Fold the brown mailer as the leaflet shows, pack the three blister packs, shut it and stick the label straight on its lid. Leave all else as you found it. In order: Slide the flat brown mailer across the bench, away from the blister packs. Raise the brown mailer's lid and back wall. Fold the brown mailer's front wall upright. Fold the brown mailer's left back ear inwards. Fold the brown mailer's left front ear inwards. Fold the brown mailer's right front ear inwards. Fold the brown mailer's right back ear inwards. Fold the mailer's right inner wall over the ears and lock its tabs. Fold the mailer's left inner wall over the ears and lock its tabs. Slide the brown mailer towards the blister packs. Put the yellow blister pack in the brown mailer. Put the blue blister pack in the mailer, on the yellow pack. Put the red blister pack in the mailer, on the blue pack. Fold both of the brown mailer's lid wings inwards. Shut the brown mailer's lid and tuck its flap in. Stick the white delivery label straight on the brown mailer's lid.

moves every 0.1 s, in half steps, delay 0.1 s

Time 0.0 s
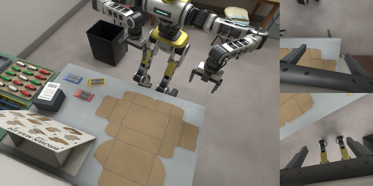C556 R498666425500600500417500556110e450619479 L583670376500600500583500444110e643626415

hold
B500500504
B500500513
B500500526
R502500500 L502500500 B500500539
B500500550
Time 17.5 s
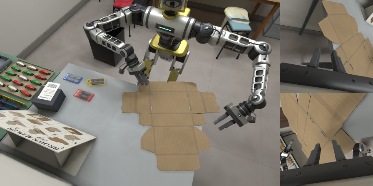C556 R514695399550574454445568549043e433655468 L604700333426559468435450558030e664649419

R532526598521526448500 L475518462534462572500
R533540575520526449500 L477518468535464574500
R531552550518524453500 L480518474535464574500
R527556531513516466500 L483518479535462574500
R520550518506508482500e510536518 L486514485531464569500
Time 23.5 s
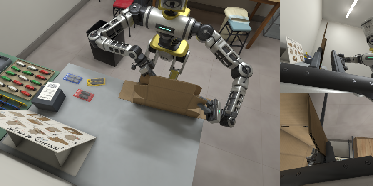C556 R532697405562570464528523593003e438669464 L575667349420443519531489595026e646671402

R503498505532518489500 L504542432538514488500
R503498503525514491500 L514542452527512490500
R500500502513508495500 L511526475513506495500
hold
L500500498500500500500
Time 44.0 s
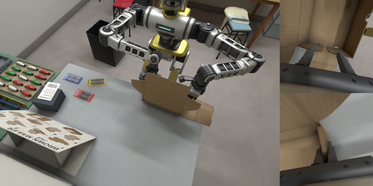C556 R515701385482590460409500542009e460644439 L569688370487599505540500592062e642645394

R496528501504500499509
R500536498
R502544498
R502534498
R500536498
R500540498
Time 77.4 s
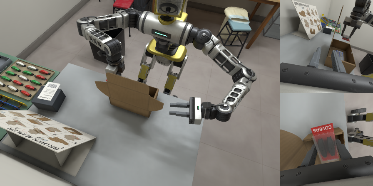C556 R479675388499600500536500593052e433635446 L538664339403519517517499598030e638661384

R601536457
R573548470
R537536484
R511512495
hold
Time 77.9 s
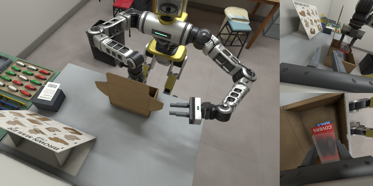C556 R499683379500600500536500593052e449638430 L539664339403519517517499598030e638661384

hold
R498522500
R498542500
R500552500
R502552500500498500500
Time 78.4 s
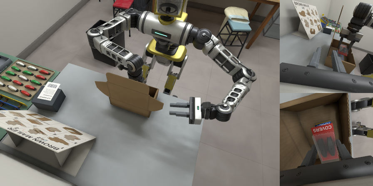C556 R499689379500600500536500593052e448640430 L538664339403519517517499598030e638661384

R500546500
R500534500500500500513e498512500
R500518498e500502500
R500506500
hold
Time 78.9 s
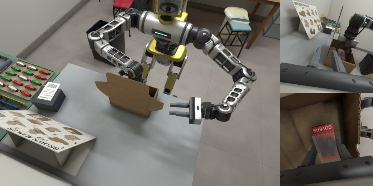C556 R499699379500600500536500593052e448645430 L539664339403519517517499598030e638661385

hold
hold
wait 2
R500472500 L492500492501504504500
R500444502 L482498481504508507500
R508432510 L474498475504510509500
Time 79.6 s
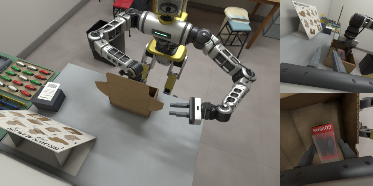C556 R499696379500600500536500593065e448644430 L538664339403518518519499598030e637662384

R521436522500500500497 L471498471502510510500
R537458539 L469498470502510510500
R546488551 L465498473504508509500
R541524546500500500497 L460498484504508509500
R532548534 L458498497502510510500
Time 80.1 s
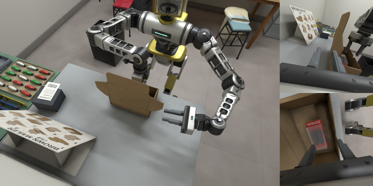C556 R506684387500600499536501593062e449637430 L529663331404508528528497596030e622666376

R516556519502500500497 L464500504502510510500
R506548507 L473500508504508509500
R500528502500500500497 L485500505503504505500
hold
R500502500500500500497
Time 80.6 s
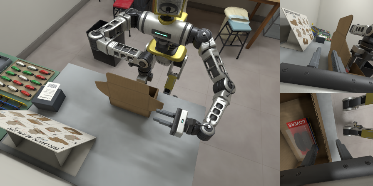C556 R511695392500600500536501593053e449643429 L521663332407500536536497593030e612669373

hold
R500500500500500500497
hold
R500500500500500500497 L502500500
L502500498
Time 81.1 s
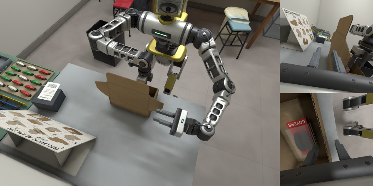C556 R511695392500600499536501593047e449643429 L521663332407500535535497593030e612669373

R500500500500500500497
hold
R500500500500500500497
hold
R500500500500500500497
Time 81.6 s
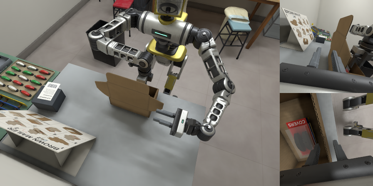C556 R511695392500600499536501593038e449643429 L521663332407500535535497593030e612669373

hold
R500500500500500500497
hold
R500500500500500500497
hold
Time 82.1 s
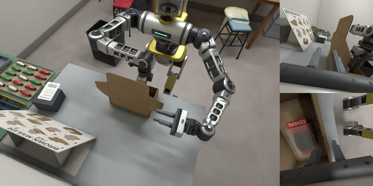C556 R511695392500600499536501593032e449643429 L521663332407500535535497593030e612669373

R500500500500500500471 L500500502
L510500510
L523500520
L528498533
L523498542500500500510
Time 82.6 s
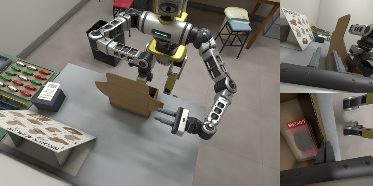C556 R511695392500600499536501593003e449643429 L524663334406500535535497593030e615669374

L510498553e548498522
L493498561500502500517e542496522
L471498555
L450500544
L441502538
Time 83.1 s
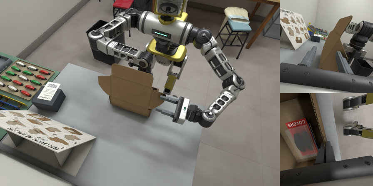C556 R511695392500600499536501593003e449643429 L525662348406500535535497593054e626670379

R502500500 L442502533
L446500514
L448500495500498500460
L458500493500498500460
L473500500500500500460
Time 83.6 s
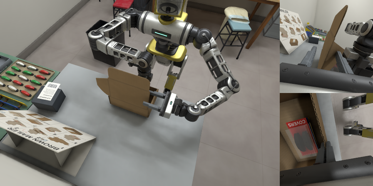C556 R510695392500600499537501593003e449643429 L510662353407500536536497593055e619672376

L490500500500500500475
hold
hold
R502500500500496500528
L498500500
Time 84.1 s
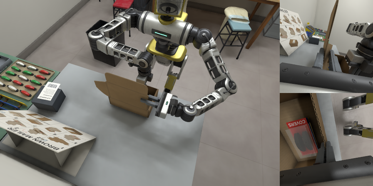C556 R511695392499600499537501593003e449643429 L507662353407500536536497593015e616672375

hold
hold
R498494500
R498456500
R490412502500500498500
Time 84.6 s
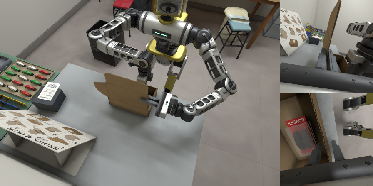C556 R511694392499600500535500594031e449642429 L507662353407500536536497593006e616672375

R456406505494500483500
R417426512489500468500
R385454517486502456500
R371474518485500450469
R363484520483500449500
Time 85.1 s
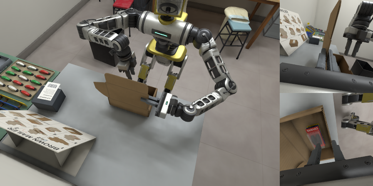C556 R491674395526596490536500593030e432640446 L507662353407500536536497593006e616672375

R362484516483502449500
R365482499483500449500e469530601
R372480477483500450500
R395480451484500456500
R422482433485500460500
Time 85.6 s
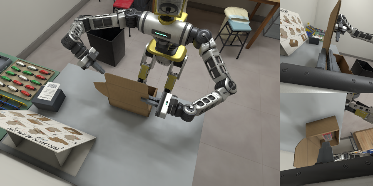C556 R454669395567570475536499593000e418652477 L507662353407500536536497593006e616672375

R444482422488500462500
R470482417488500464500
R491484410488500464500
R522488411489500470500
R561492415492500481500
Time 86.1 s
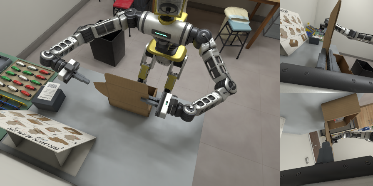C556 R443664373587537467536498593000e425656457 L507662353407500536536497593006e616672375

R568494454496500491500
R544496523
R529498565
R540498571
R559500553
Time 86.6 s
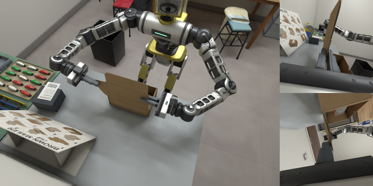C556 R455663373589531465537499593000e426661458 L507662354407500537537497593006e616672375

R570500532
R569500516
R559500508e497496507
R541504511493496504500e498500509 L500500502493494504500
R524510517481492506500e499510513 L503500516479496509500
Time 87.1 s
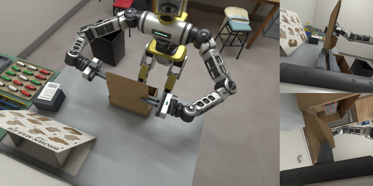C556 R472663379589531465536499593000e422664468 L507662354407500537537498593006e616672375

R514520526468486511500 L508504527466496512500
R514530534456484516500 L512508538454496516500
R514536538451482519500 L514514544447498520500
R514542534449482519500 L514518544443500521500
R511546530449482517500 L513524542445500520500e528520525
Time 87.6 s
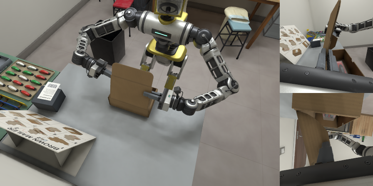C556 R476670387589531466521538590000e422669475 L511664363407500536533538586006e622676379

R510548527449482517500 L512528538445500520500
R508544519453482518500 L511528532451500519500
R507538513462486514500 L507526525461500517500
R486512513472488522500 L504520518473500510500
R453474518482488541500 L500508508487500505500
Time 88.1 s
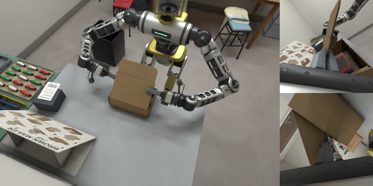C556 R478681393589532466500573568000e423676482 L514672372407500536523576560006e628681385

R435432520489488554500
R440406517490488555500
R469396509490490555500e491422457
R514396499490490557500e502420432
R561418487490488557500e517422408 L502500500
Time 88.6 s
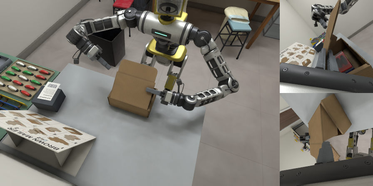C556 R466659397566568469455569557000e419660478 L514672372407501536523578558006e628682386

R602452478490488555500
R625476473490490555500
R631484471488490556500
R625490473488488556500
R615496475490488555500
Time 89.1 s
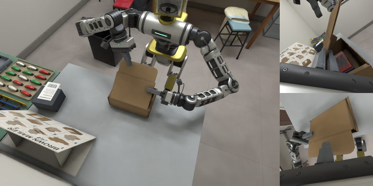C556 R496649390525591467419538545000e431638448 L514672372407500536522578558006e628683386

R597510477489488554500e607410436
R575528479487488554500e599410464
R546528486491492541500e576434481
R519516494496496519500e536470494
hold
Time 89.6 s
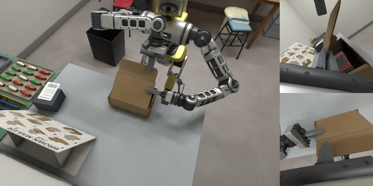C556 R517653385485590460407500536000e457616432 L514672372407500536522578558006e628682386

hold
hold
R503518524
R504538544
R505556540
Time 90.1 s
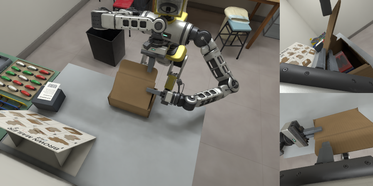C556 R517656388485590460406500535000e458615432 L514672372407500536523578558006e628682386

R505570523
R501574504
R495568489
R493552479
R491540475
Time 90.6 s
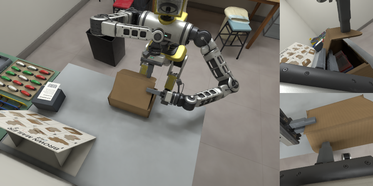C556 R517672390485590459407500536000e455622430 L514673372407501536523579556006e628682386

R491538475 L500494500503500503500
R491540475 L501498504499500504500
R495530485 L502508510489500506500
R499518494 L503520516479502509500
R500510502 L503524516476502511500
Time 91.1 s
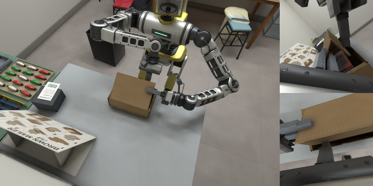C556 R515681386485591460406500535000e454628429 L514673372406501534520583552006e629683387

R501506506 L503524516474502512500
R502502510 L503524516473502510500
R501494516 L503524514475502509500
R491466524 L502518508485502505500
R475442526
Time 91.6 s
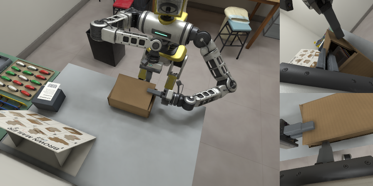C556 R516681389485591460407500535000e454628429 L515679375406500535512594532006e629688391

R457452499 L500504502
R449478464
R452508447
R461526451 L500502500500500502512
R477520470
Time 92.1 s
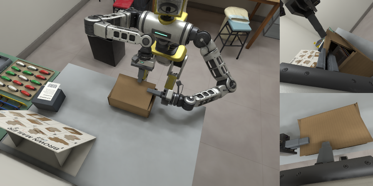C556 R504675384485591460407500536000e447626435 L515679376406500535512594531006e629688391

R492508490
hold
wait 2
L504500499
L528500490
L557500479e537478512
